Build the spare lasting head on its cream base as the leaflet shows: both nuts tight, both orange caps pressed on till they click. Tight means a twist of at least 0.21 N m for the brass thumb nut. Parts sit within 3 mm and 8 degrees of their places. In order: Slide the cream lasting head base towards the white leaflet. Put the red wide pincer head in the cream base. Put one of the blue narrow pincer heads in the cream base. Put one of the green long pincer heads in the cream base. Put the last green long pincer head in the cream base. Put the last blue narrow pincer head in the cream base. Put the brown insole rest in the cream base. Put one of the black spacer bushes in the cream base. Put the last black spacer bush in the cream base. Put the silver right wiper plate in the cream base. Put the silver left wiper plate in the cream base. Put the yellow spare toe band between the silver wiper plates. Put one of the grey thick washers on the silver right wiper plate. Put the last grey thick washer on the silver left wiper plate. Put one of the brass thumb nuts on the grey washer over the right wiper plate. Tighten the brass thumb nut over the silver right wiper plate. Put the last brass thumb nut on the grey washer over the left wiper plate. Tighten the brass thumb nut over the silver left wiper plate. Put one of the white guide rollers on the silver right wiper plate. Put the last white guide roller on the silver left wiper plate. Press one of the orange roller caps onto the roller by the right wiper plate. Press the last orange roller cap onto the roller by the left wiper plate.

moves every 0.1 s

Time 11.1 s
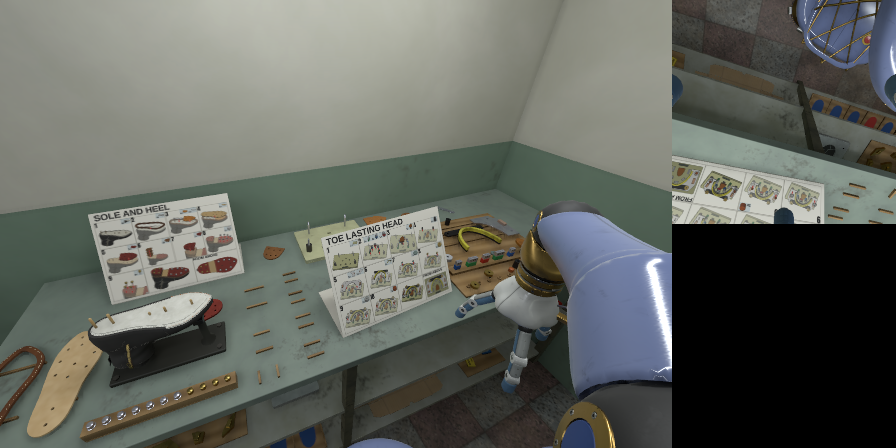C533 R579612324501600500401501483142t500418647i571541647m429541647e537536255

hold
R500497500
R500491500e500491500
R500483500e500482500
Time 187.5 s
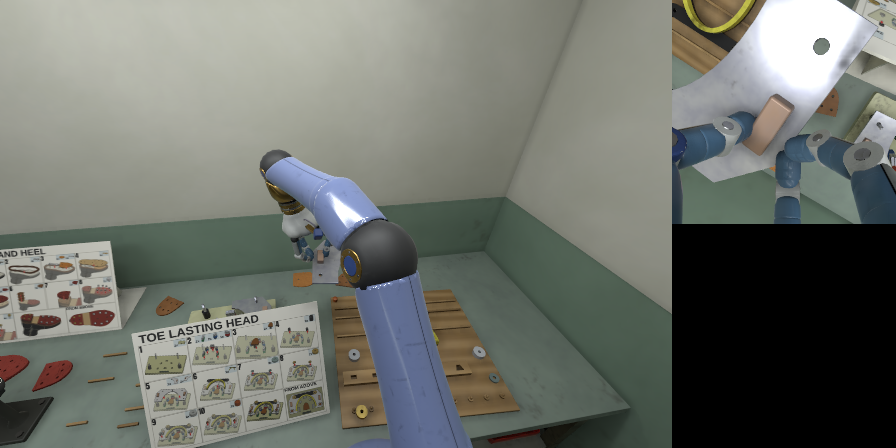C533 R488614385525597502404525492017t500470645i502508642m493508641e515556315

B501543500
B500546500
B500549500
B500552500
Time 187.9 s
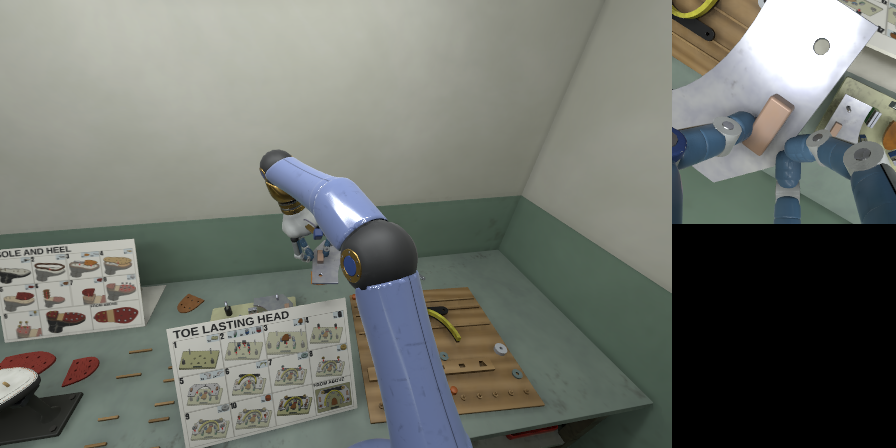C533 R488614385525597502404525492017t500470645i502508642m493508641e512556315

B500553500
B500554500
B501556500
B501555500
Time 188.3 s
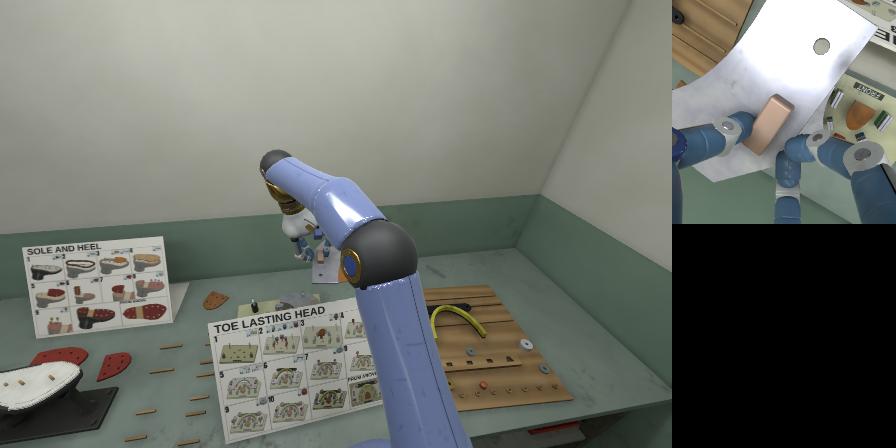C533 R488614385525597502404525492017t500470645i502508642m493508641e513556315

B500555500
B500552500
B500549500
B500547500
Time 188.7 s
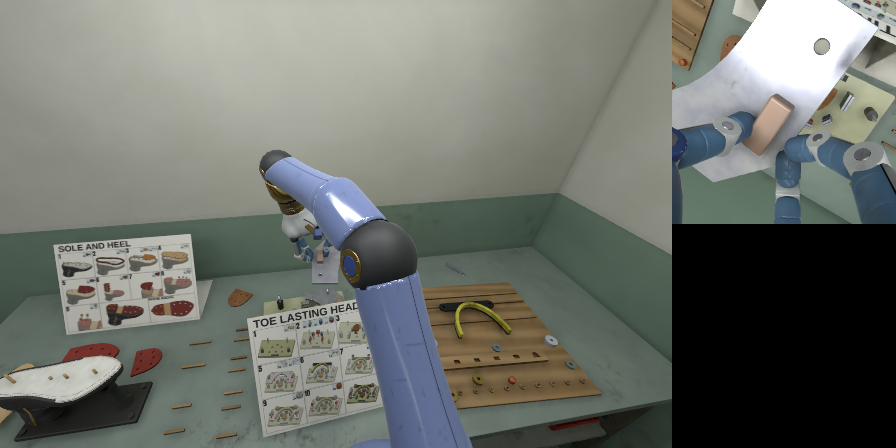C533 R488614385525597502404525492017t500470645i502508642m493508641e515556315

B500543500
B501539500
B500534500
B500529500
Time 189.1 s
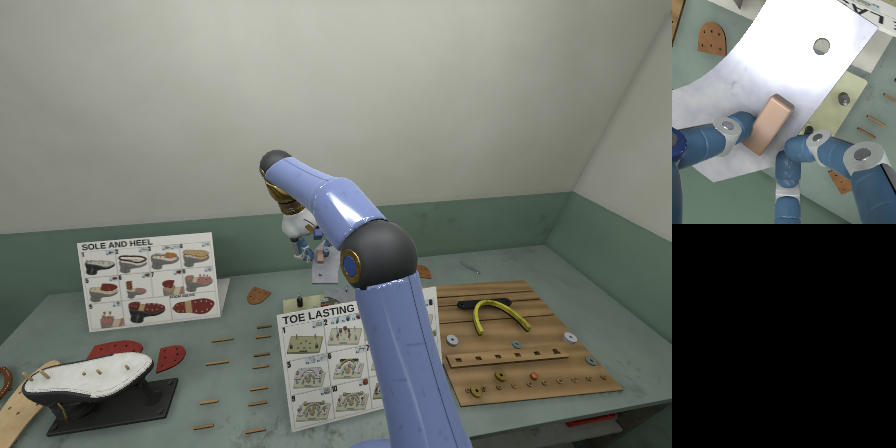C533 R488614385525597502404525492017t500470645i502508642m493508641e515556315

B500522500
B500516500
B500510500
hold
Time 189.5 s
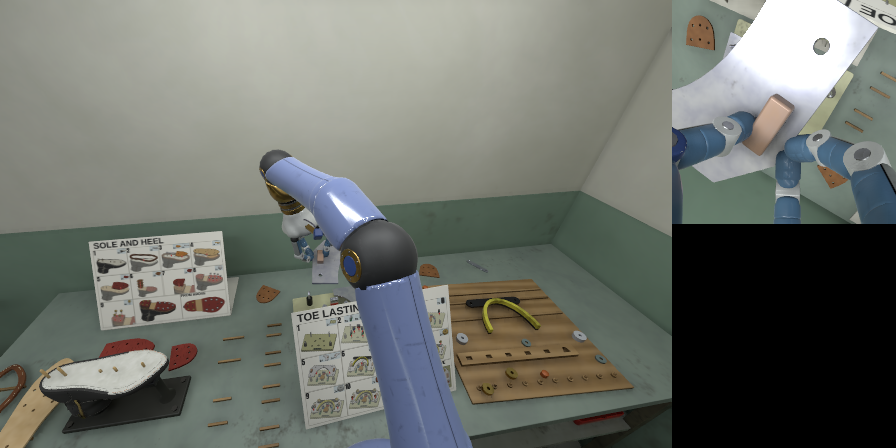C533 R488614385525597502404525492017t500470645i502508642m493508641e515556315

hold
hold
hold
hold
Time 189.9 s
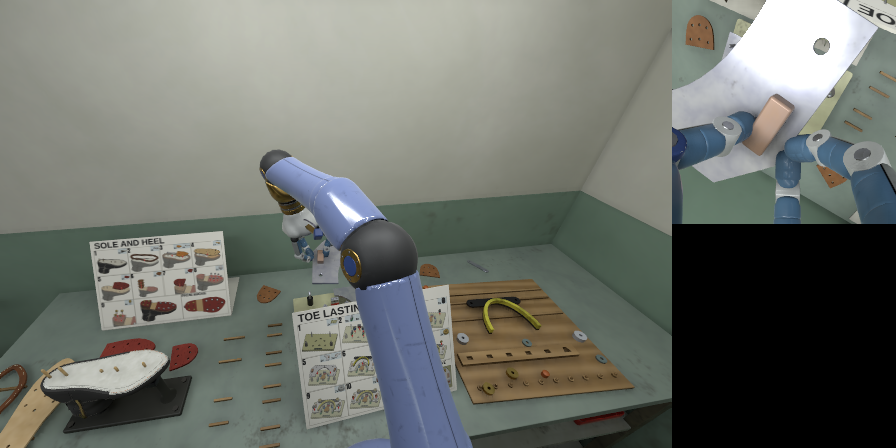C533 R488614385525597502404525492017t500470645i502508642m493508641e515556315

R497507502
R493517506500499498500
R488530510500498498500
R485538512500497498500
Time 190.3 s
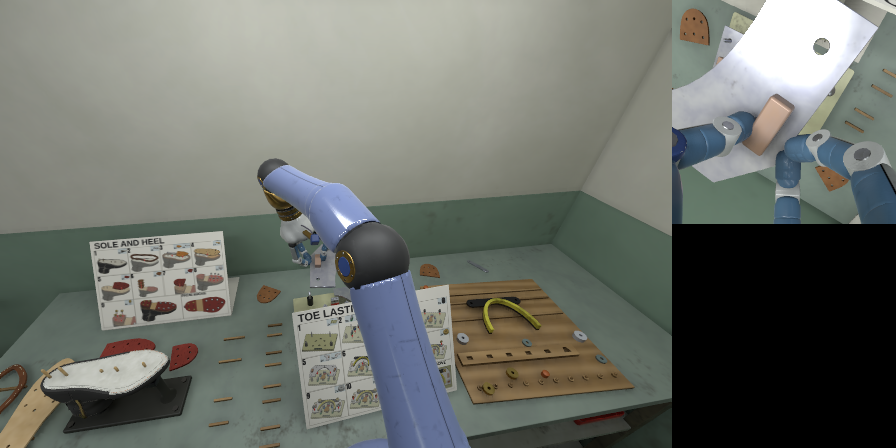C533 R485621388526597502404526491017t500470645i502508642m493508641e513559318

R484543512501497498500
R483543513501497497500
R484542512501497498500
R485542512501497498500
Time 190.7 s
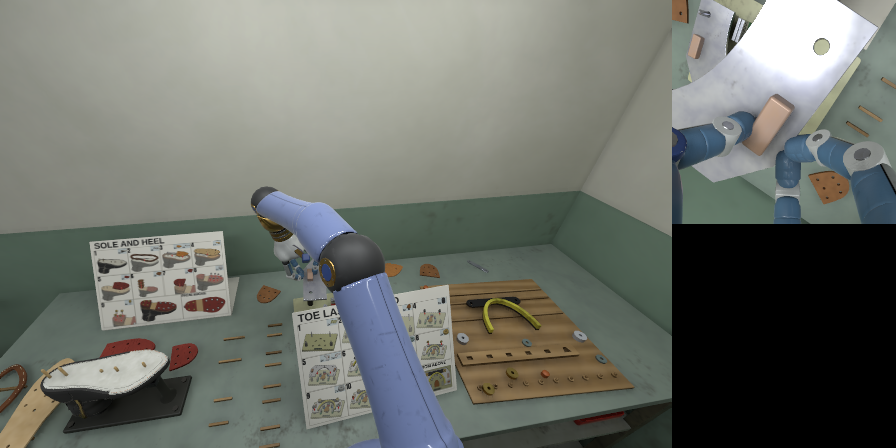C533 R479637393528596504405528487017t500470645i502508642m493508641e507569325

R487540511501497498500
R487539510
R487538510501498498500
R488536509501498498500
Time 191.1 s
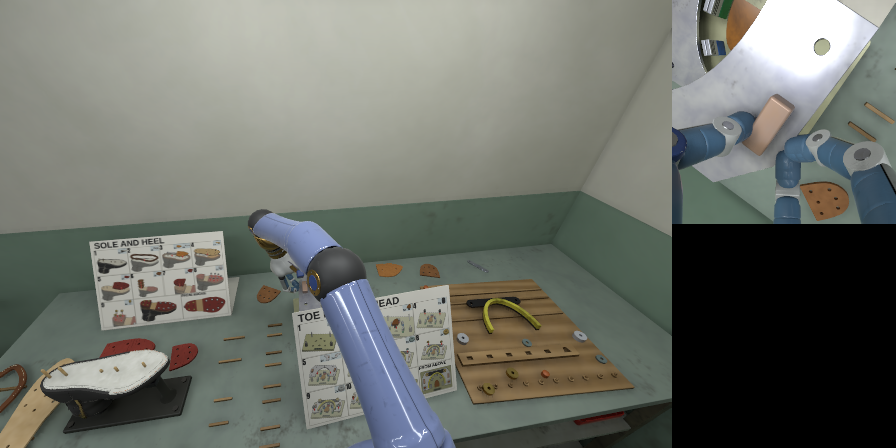C533 R473657398529595505406530483017t500470645i502508642m492508641e501580330

R490535507501498498500
R493532506
R495527504500499499500
R497521502500499499500
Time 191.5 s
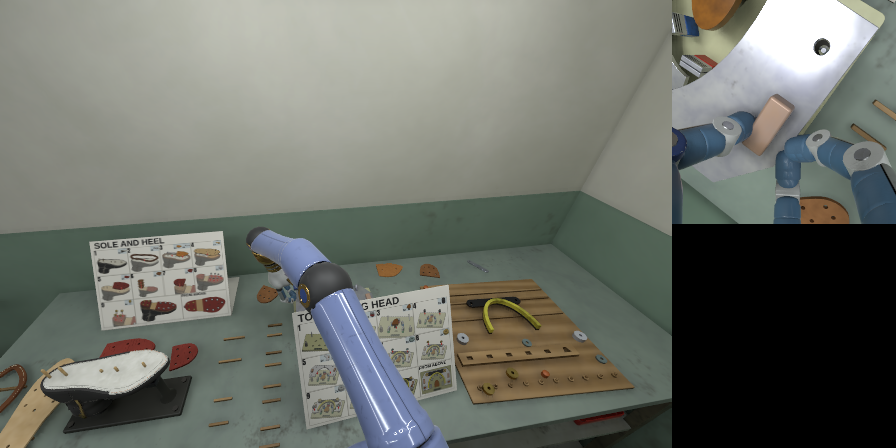C533 R470670401530595506407531482017t500470645i502508642m493508641e497591334

R499511500
hold
hold
R500497500
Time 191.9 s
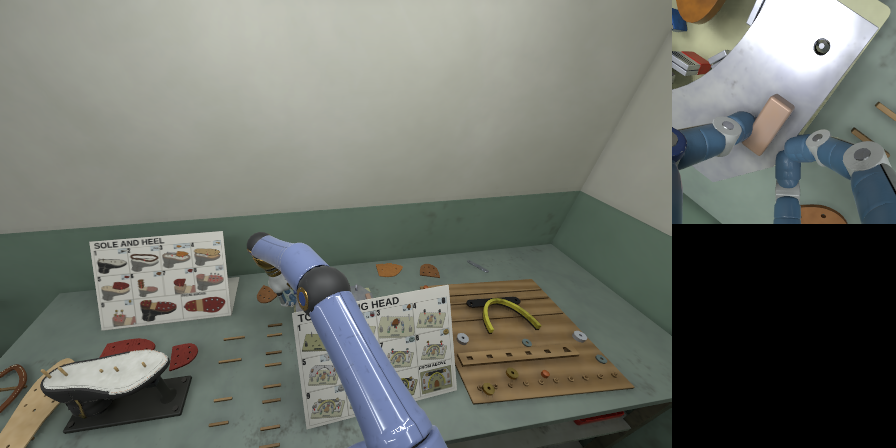C533 R469675401530595506407531481017t500470645i502508642m493508641e496593334

hold
hold
hold
R500498499499499500500
R500498499498498500500
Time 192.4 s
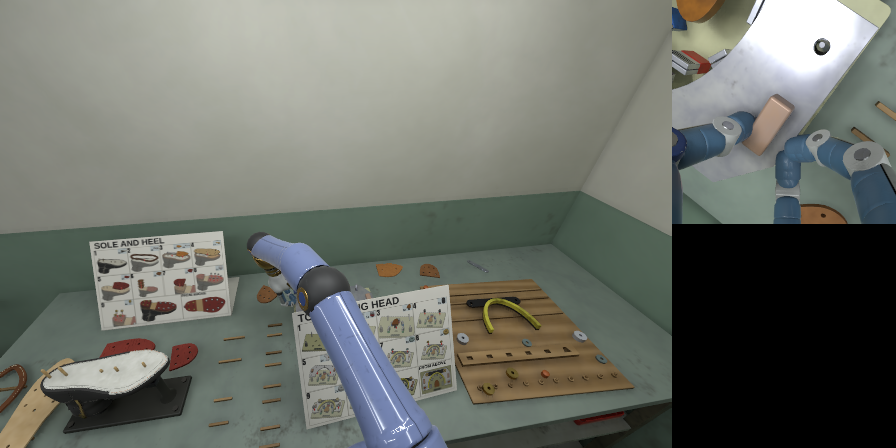C533 R469675401530595505407530480017t500470645i502508642m493508641e497593334

R501499499497498500500
R501499499497499500500
R500501499
R500502499
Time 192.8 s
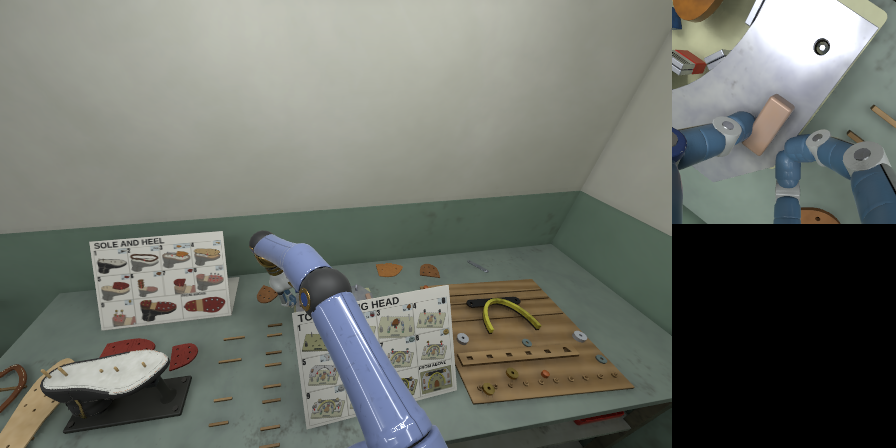C533 R469676401529596502407528478017t500470645i502508642m493508641e497595335

R500503499
R500503499
R500502499
R500502499
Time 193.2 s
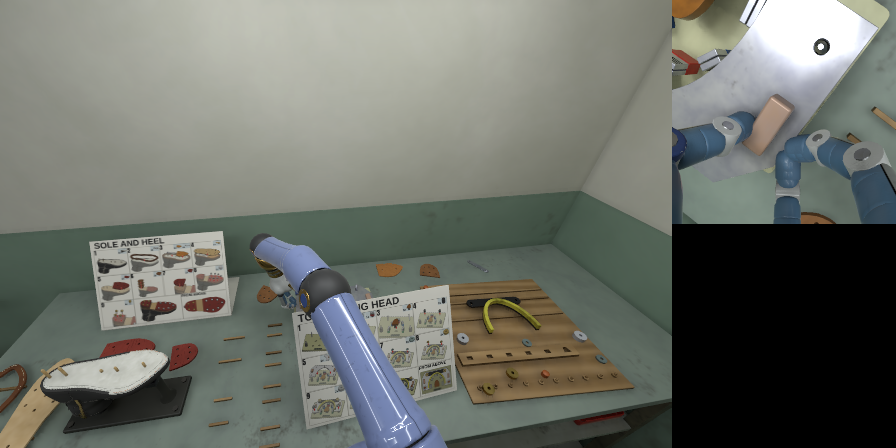C533 R469678401529596502407529478017t500470645i502508642m493508641e497596335

R500503500
R500503500
R500503499
R500502499
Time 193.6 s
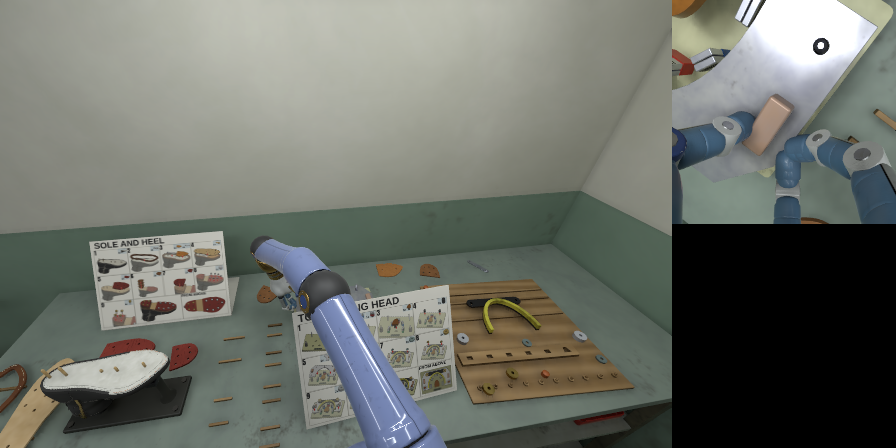C533 R469680401529596502407529478017t500470645i502508642m493508641e497597336

R500502499
R500502500
R500501499
R500498500
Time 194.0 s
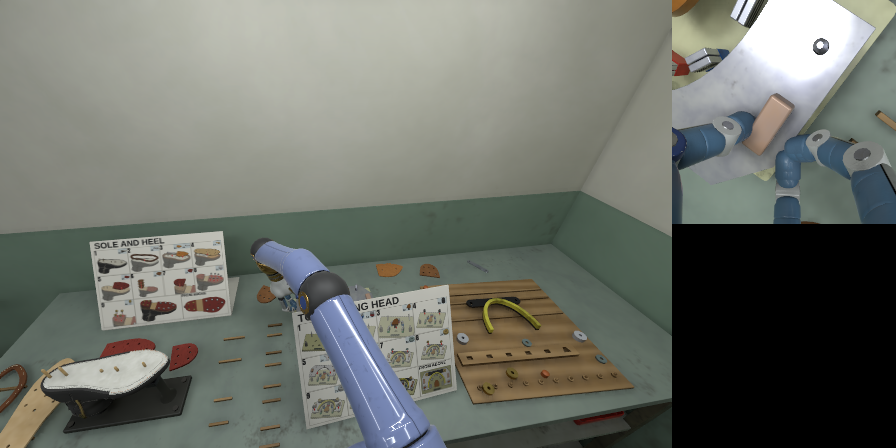C533 R469682401529596503407529478017t500470645i502508642m493508641e496598336

hold
hold
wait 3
R500498499
R500502499
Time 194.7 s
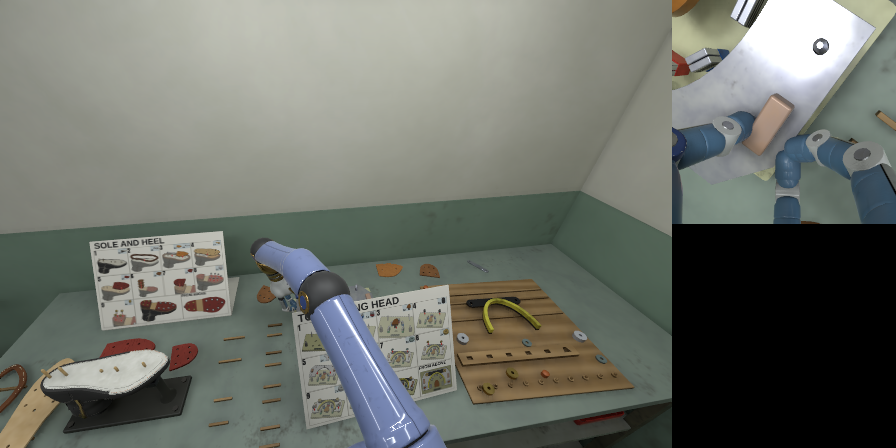C533 R469681401529596503407529478017t500470645i502508642m493508641e496598336

R500506499499499499500
R500509499
R500511500
hold
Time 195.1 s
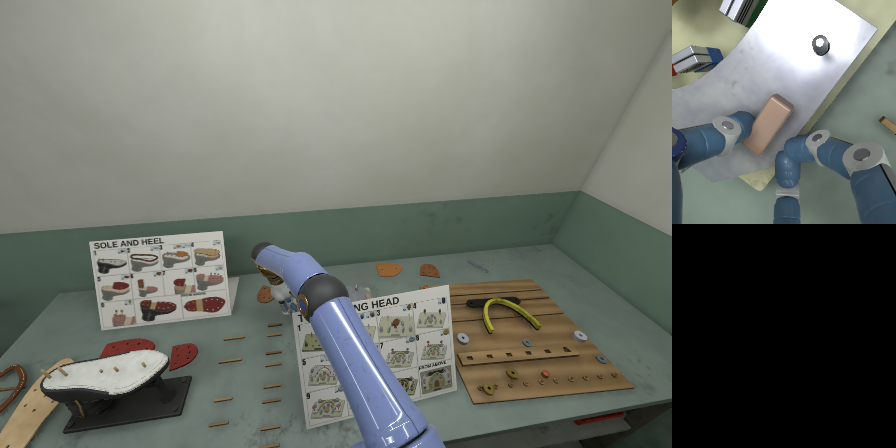C533 R469686401529596502407529477017t500470645i502508642m493507641e496600336

R500499499
hold
hold
R500500500500500501500i474481473m525482477
Rt500524490i485487485m515488488
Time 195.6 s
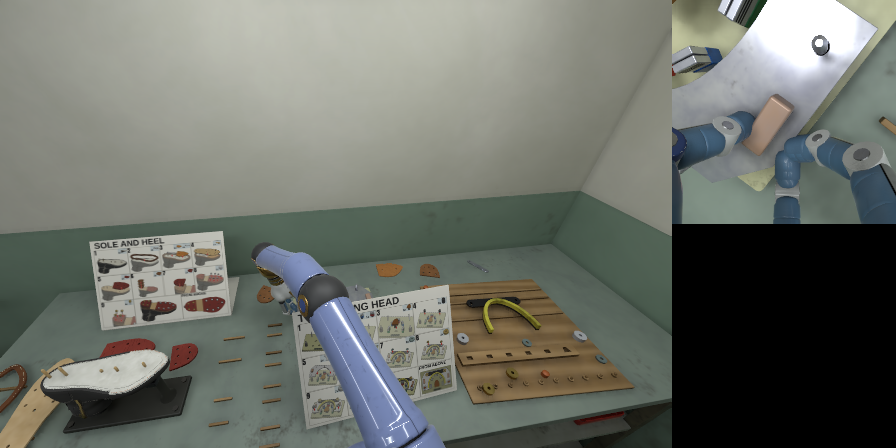C533 R469686401529596502407529477017t500470645i502508642m493507641e496601336

Rt500504499i511503501m491502502
Rt500490501i530514504m474512505
R500500499t500488501i532514505m471513505
Rt500487501i531511504m473513504
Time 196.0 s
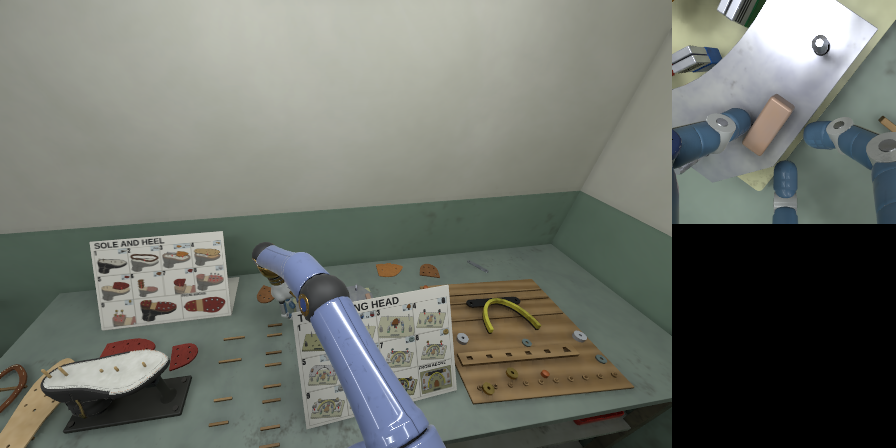C533 R469686401528596502407528477049t500463646i523517646m474516646e496600336

Rt500494501i514504501m488506501
Rt500499500i505500500m497502500
R500498500m501499500
R500491500
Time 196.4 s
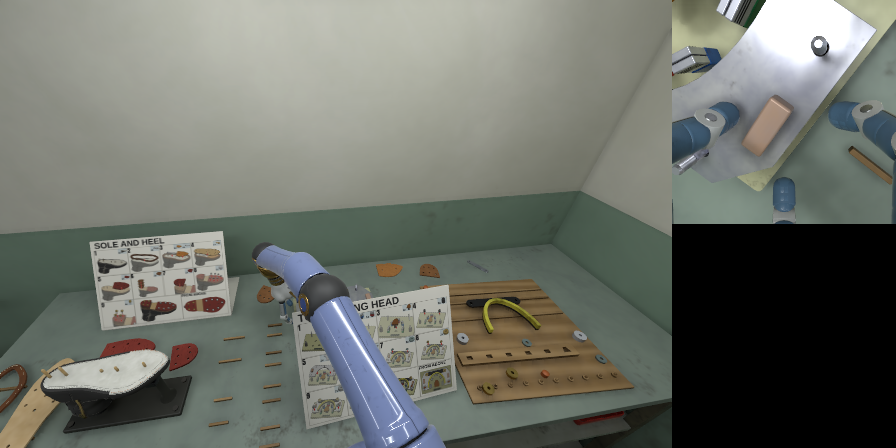C533 R469686401528596502407528477070t500457647i537521647m463522647e496600336

R500482500t500501500i499500500
R501472500
R501466500
R500468500
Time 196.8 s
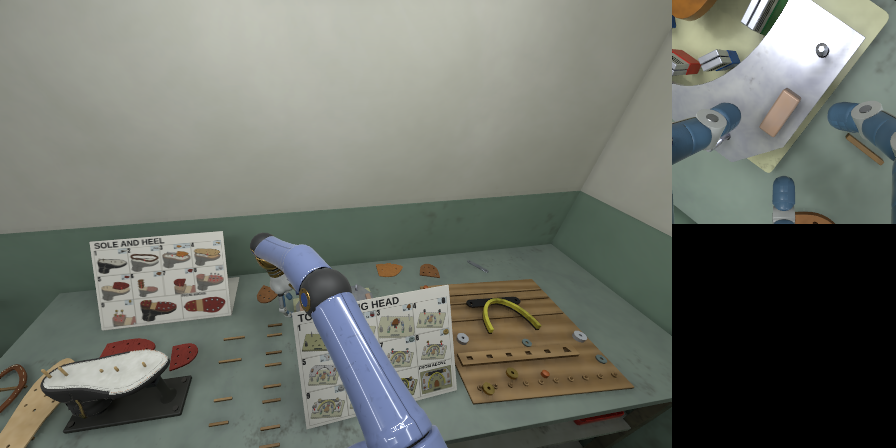C533 R469677401528596502407528477068t500458646i537521647m463521647e497595335

R500475500
R500486500
hold
hold
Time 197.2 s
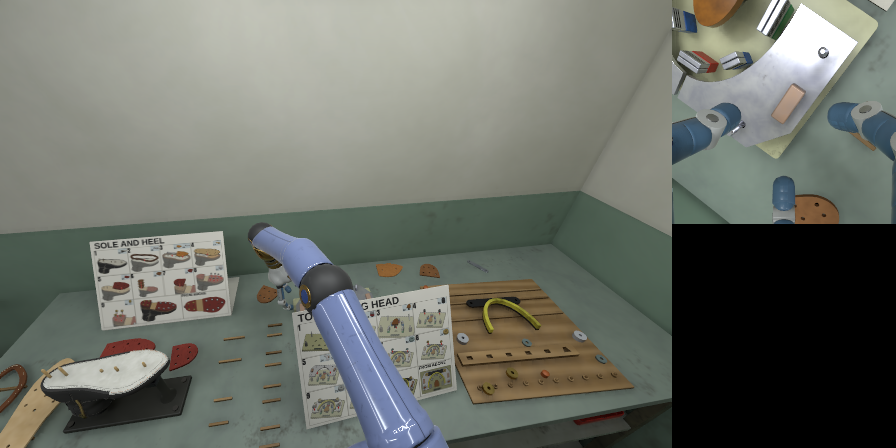C533 R469669401528596502407528477068t500458647i537521647m463521647e497592334

hold
B500497500
B500487500
B499473500
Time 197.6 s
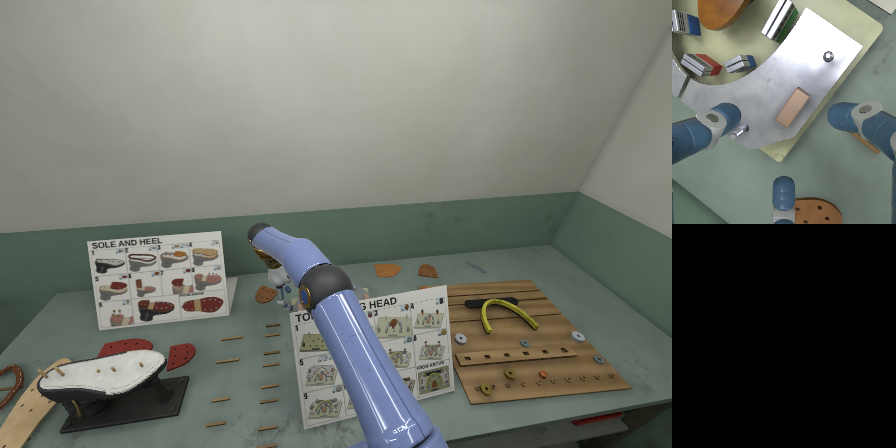C533 R469669401529596502407528477068t500458647i537521647m463521647e497592334

B498461500
B498452500
B498448500
B498447500
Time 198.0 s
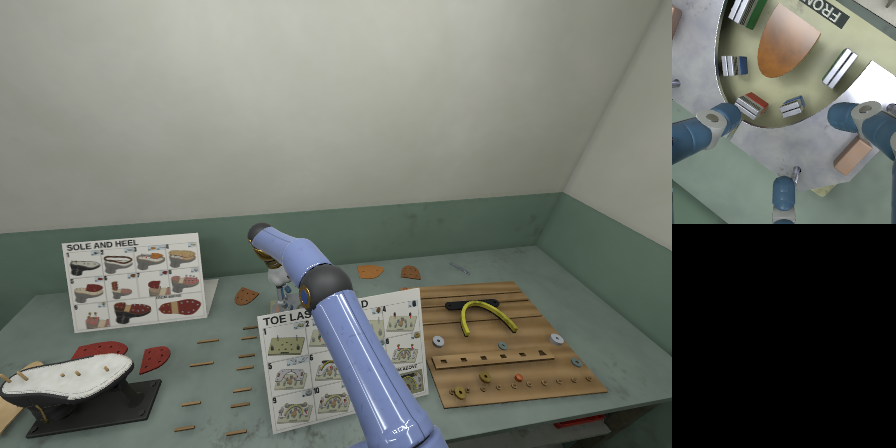C533 R469669401528596502407528477068t500458647i537521647m463521647e494592334

B499452499
B499459500
B499471500
B499485500
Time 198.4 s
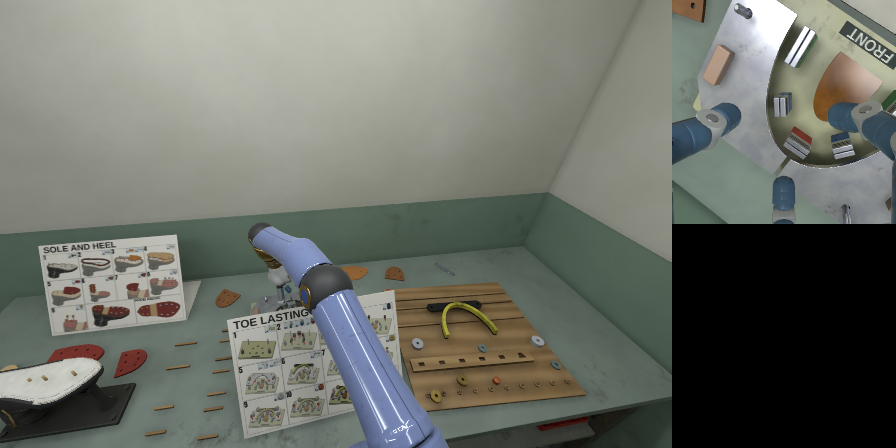C533 R469669401528596502407528477068t500458647i537521647m463521647e497592334

B504493500
B513493500
B521490500
B524489500
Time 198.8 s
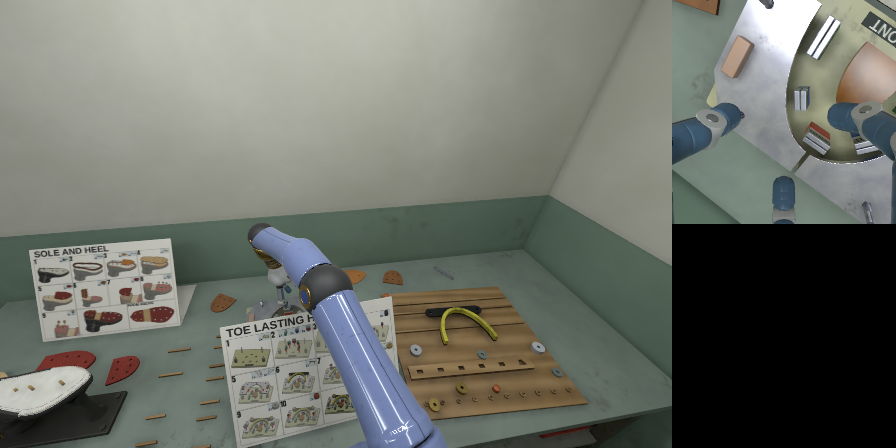C533 R469669401528596502407528477068t500458647i537521647m463521647e497592333

B520491500
B512495500
hold
hold
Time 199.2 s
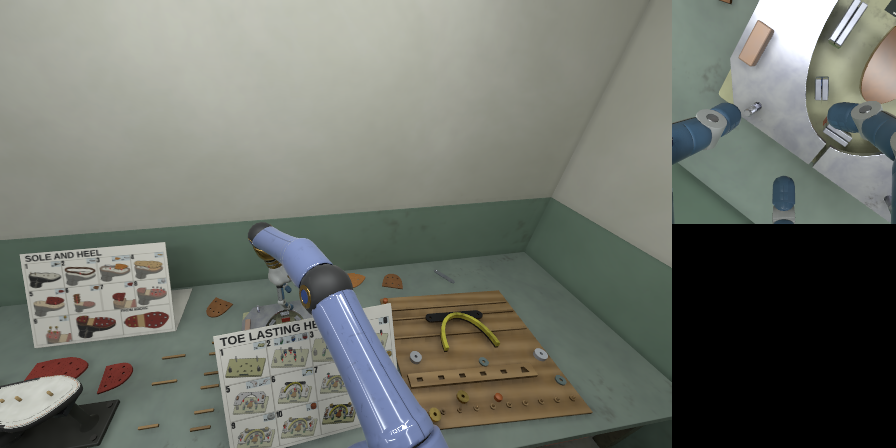C533 R469669401528596502407528477068t500458647i537521647m463521647e497592334

hold
hold
R511500500500504501500t500504500i496498500m504498500
R523499500500508501500t500505500i496497500
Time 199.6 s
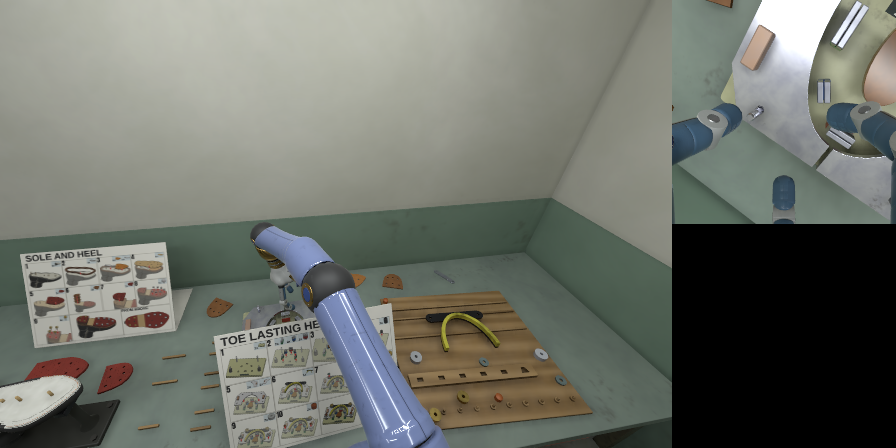C533 R471669401528596501406528479067t500459647i536521647m464521647e499591335

R538499501500514502500t500505500i496497500m505498500
R548499502500518503500t500504499i494497499m506497499
R555499502500520504500t500514496i482490494m518489494
R556499501500520503500t500501500i499500500m500499500
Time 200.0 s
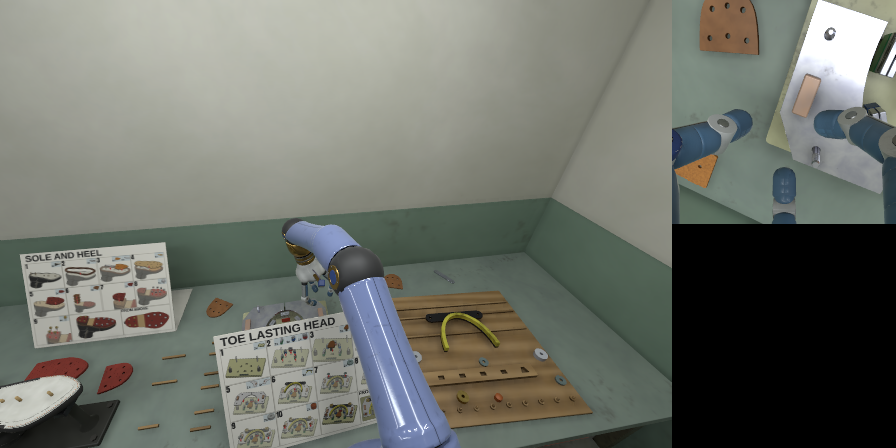C533 R492669401523597495403523504041t500470645i524514644m476514644e510583336

R556500501500520503500t500497501m496502501
R556500501501520503500
R556499502501521503500
R557499502501521503500
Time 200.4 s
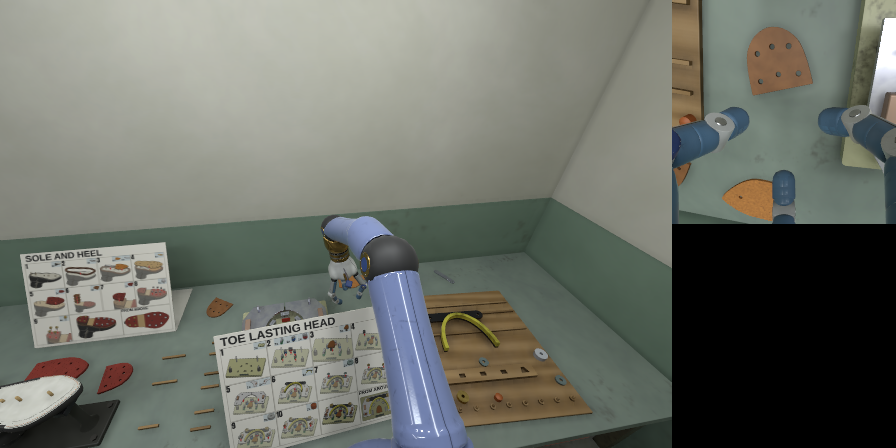C533 R515669402516598491408519533055t500464646i531518646m469518646e524576336

R557500501501521503500
R557499501502520503500
R556499501502520502500
R555500502502520502500
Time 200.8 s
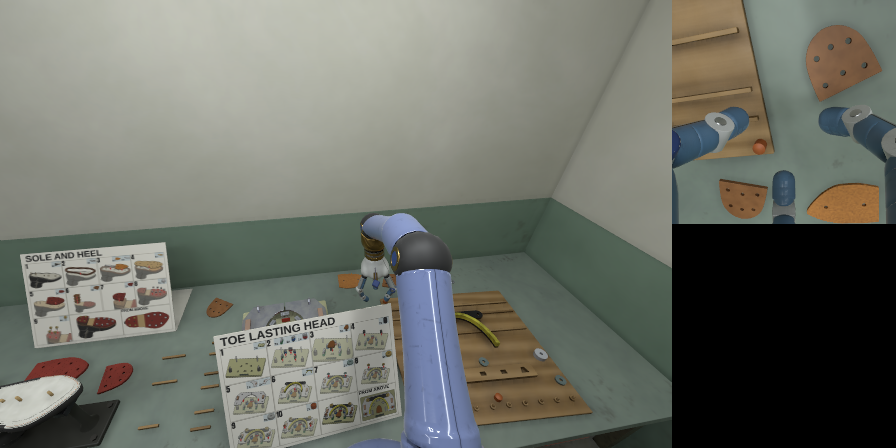C533 R538669402510599490421514559056t500464646i531518646m469518646e537574335

R556500502503521502500
R556500501503520502500
R556499501503520502500
R555500501503520501500
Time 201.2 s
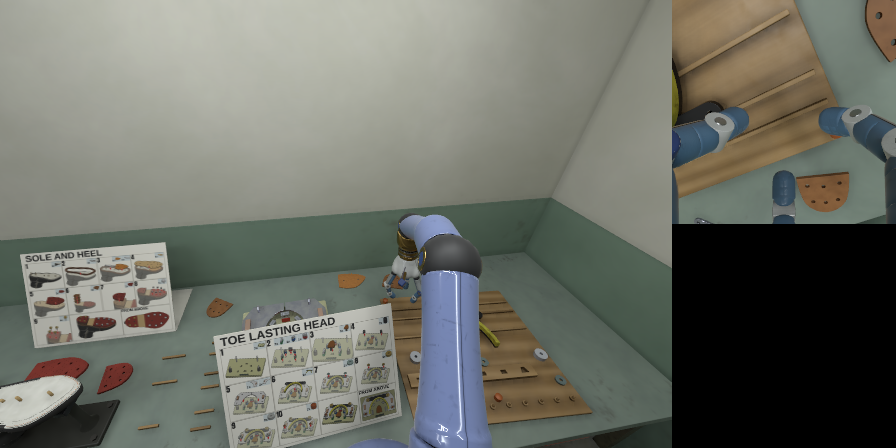C533 R561669403504600492441509580056t500464646i531518647m469518646e548574334

R556500501503521501500
R555501501503520501500
R552504501504519501500
R550507501503518500500
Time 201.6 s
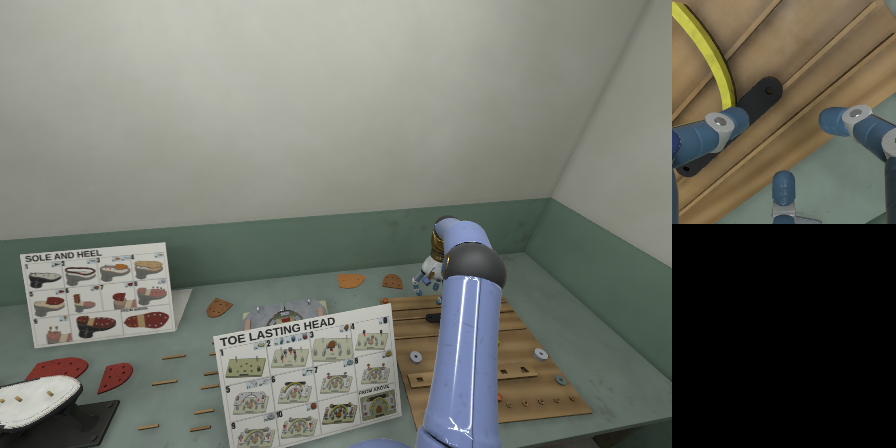C533 R581670403500600495463505593056t500464646i531518646m469518646e559578333

R546511501503517500500
R542516501503515500500
R535522501503513499500
R527526500502510499500
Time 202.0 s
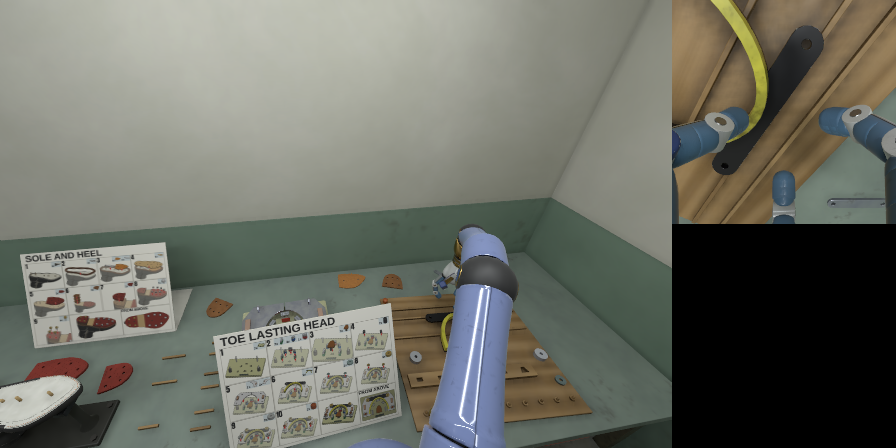C533 R598676404500600499484501599056t500464646i531518646m469518646e567587334

R516526500501506500500
R508522500501503500500
R502513500
hold
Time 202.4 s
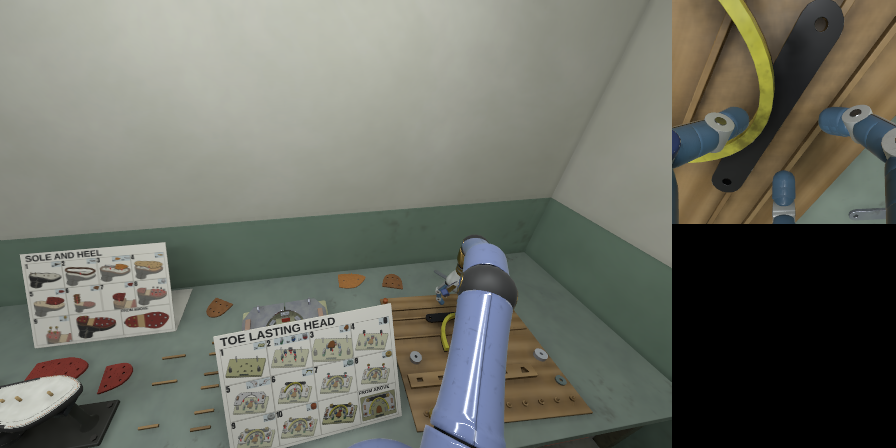C533 R603685404499600500490500600056t500464646i531518647m469518646e570593336

hold
hold
R503509498
R506518495
R506522496500501499500
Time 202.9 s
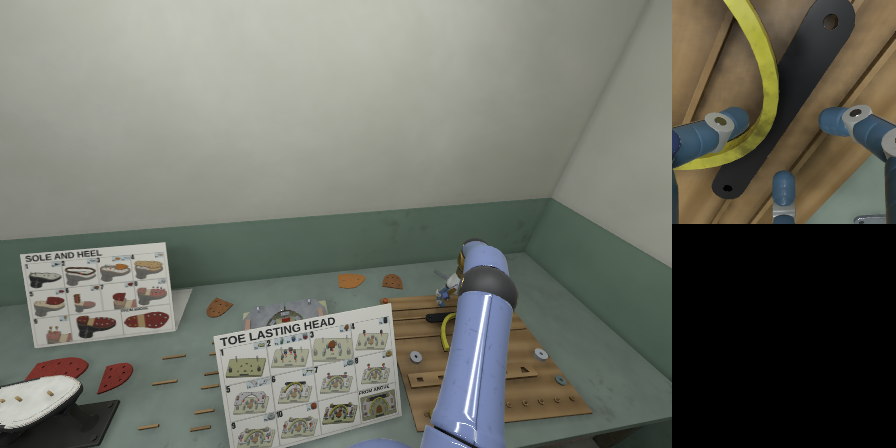C533 R604687403500600500490500600056t500464646i531518647m469518646e571595336

R503519498
R500511500
R500505500
R500500500
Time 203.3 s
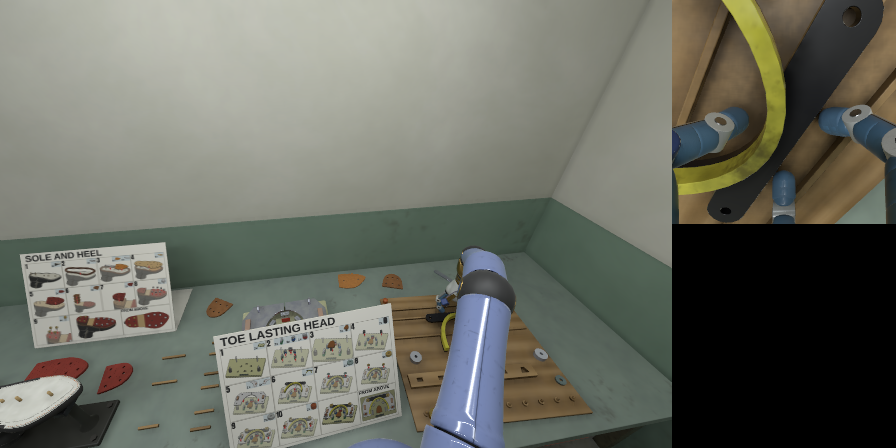C533 R605694402500600500491500600056t500464646i531518647m469518646e571597336

Rt500502500i498498500m502499500
Rt500508500i493496500m507496500
Rt500511500i490494500m510494500
Rt500511500i490494500m510494500
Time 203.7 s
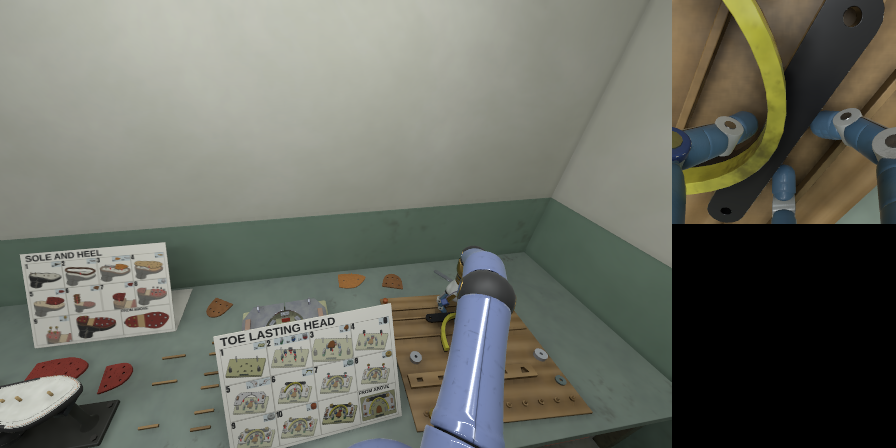C533 R605694402501600500491500600040t500473646i524514647m476514647e571597336

Rt500511500i490494500m510494500
Rt500506500i501500500m511494500
Rt500506497i492495496m507495496
Rt500519490i477485485m521486486
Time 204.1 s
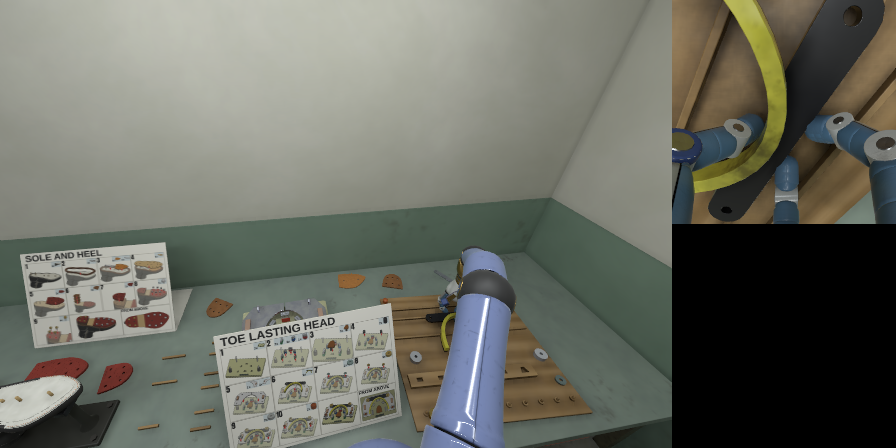C533 R605694402501600500491500600030t500476647i519513646m483513647e571597336

Rt500531481i464477472m532478472
Rt500534479i467477472m531477472
Rt500536477i478477479m522477479
Rt500535478i483477482m518477482
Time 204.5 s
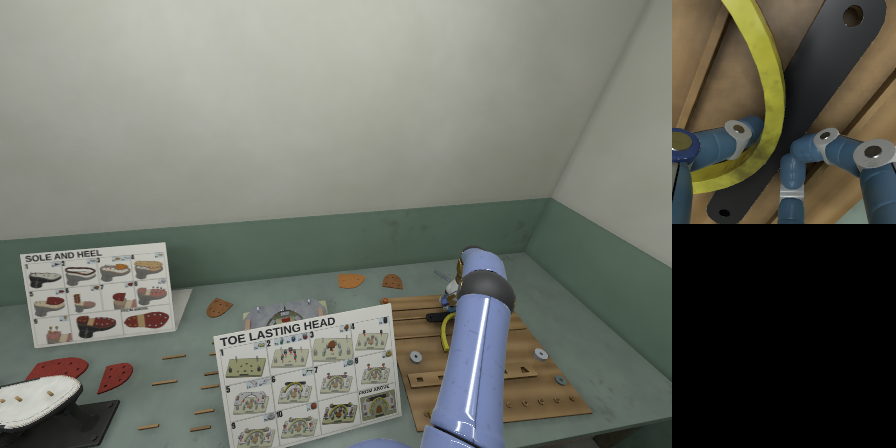C533 R605694402501600500491500600016t500477646i505511640m494511641e571597337

Rt500534479i483476483m517476482
hold
Rt500535478i484475482m516475482
hold
Ri485474483
R500498500i486474483m515474483
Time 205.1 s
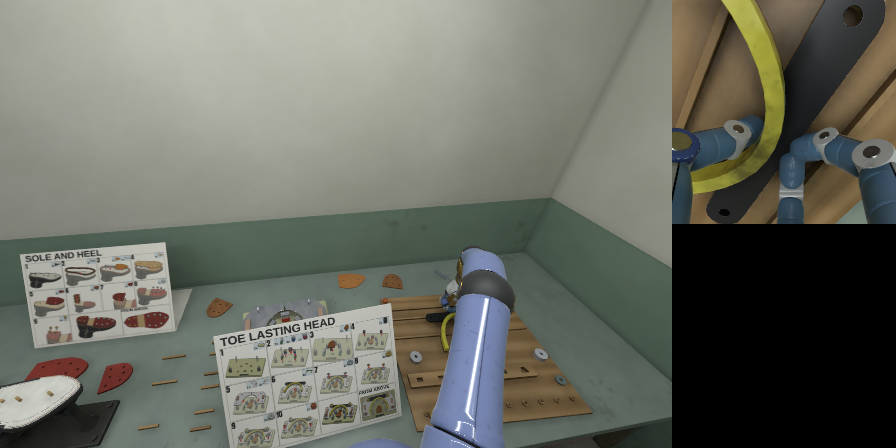C533 R605694402501600499491501600016t500476646i506510641m494511641e571597337

R500491500
R500480500t500536477i487474484m513474484
R498466500
R494454500t500537478i477482477m524482477
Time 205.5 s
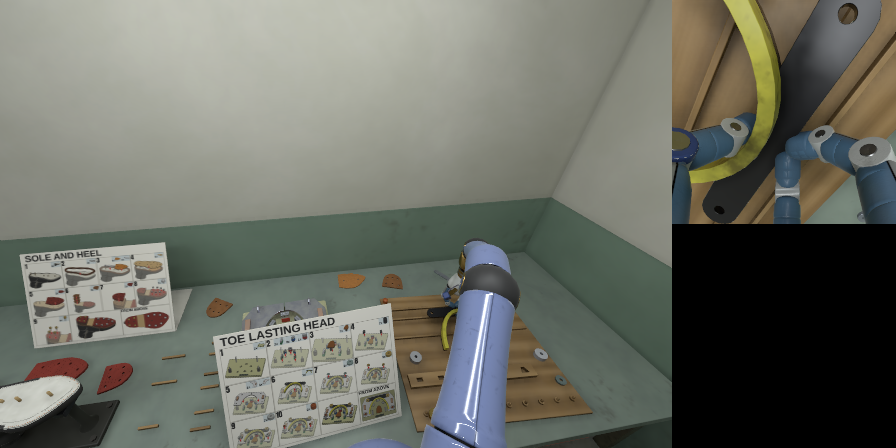C533 R604684402501600501491499600014t500474647i505507640m494507641e570593335

R482452499
R470457500499499500500
R458471500
R450484500498499500500
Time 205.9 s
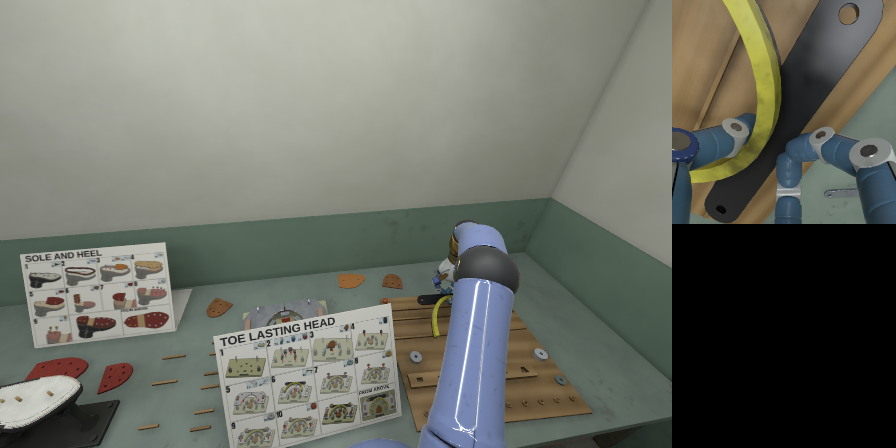C533 R591670403501600501490499600014t500474647i504508639m494508640e563579332

R445492500498498501500
R446496501i478482480m523482479
R446498500498499500500
R446499500
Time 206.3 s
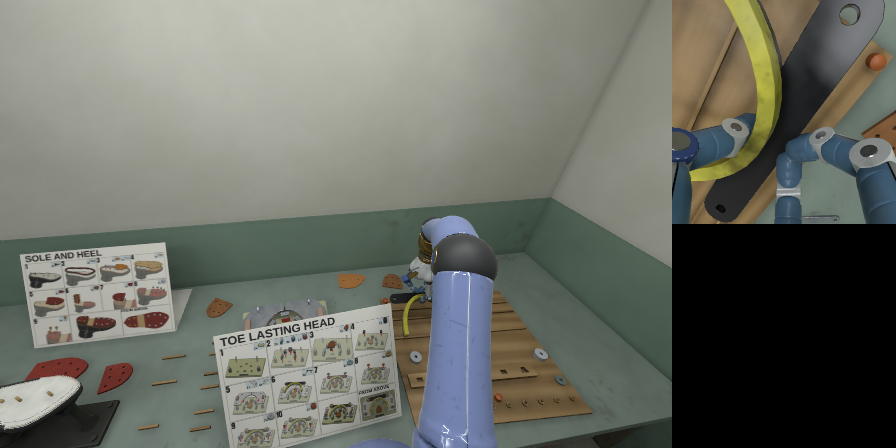C533 R568669403501600500488501599014t500474647i504508640m494508640e552572331

R445498500498499500500
R445498500
R446498501499498500500
R446499501
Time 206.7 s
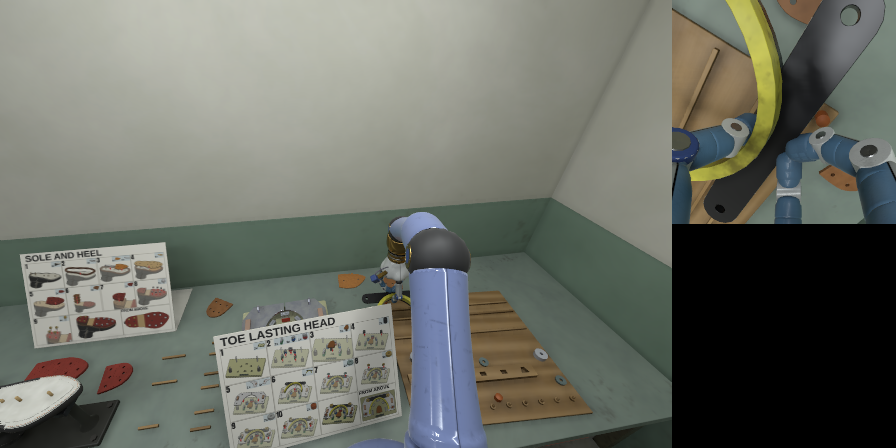C533 R548669403501600499487501599014t500474647i504508640m494508640e541570331

R445499500498499500500
R445498500498499501500
R446498500498498501500
R446498500
